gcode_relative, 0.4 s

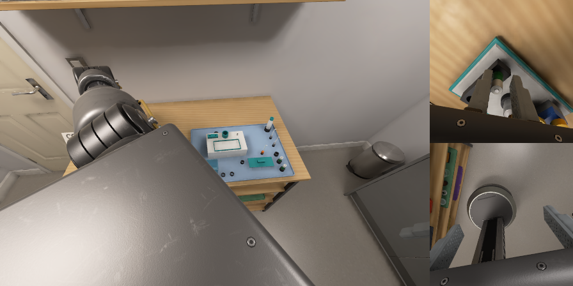R 408 -206 393, 0 0 -100, 0 -100 0, 110. L 82 855 56, -1 -10 -100, 100 -3 0, 25. Base. Head 52 54. Camera 96 58 734, 37 46 -81, 78 -62 0

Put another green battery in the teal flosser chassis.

T2 G91 G1 X-2.4 Y1.7 Z18.8 A4.5 B-0.2 C0.5 S25.3
